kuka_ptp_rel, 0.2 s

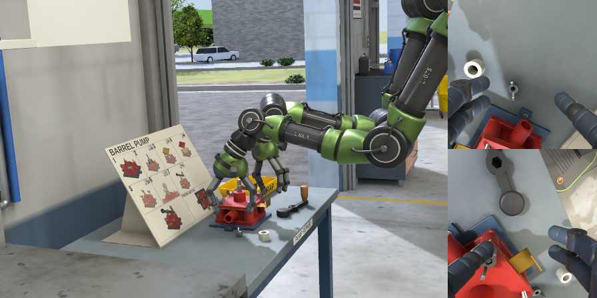R joints -14 13 96 -21 -93 -129, 537 -122 95, -18 15 -97, -73 64 24, 58, tips 0 -40 145, 12 36 147, -12 36 147. L joints -19 20 83 -19 -68 -151, 630 64 92, 0 0 -100, 99 14 0, 69, tips 0 44 145, 12 -43 147, -12 -42 146. Torso joints 731. Camera 406 1560 546, 16 -97 -19, -99 -15 -6

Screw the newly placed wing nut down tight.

R: PTP_REL {A1 -1.68, A2 2.23, A3 -3.11, A4 -0.43, A5 0.19, A6 1.80}
R: GRIP(56.4)
L: PTP_REL {A1 0.05, A2 0.08, A3 -0.18, A4 0.04, A5 0.08, A6 -0.02}
L: GRIP(69.7)
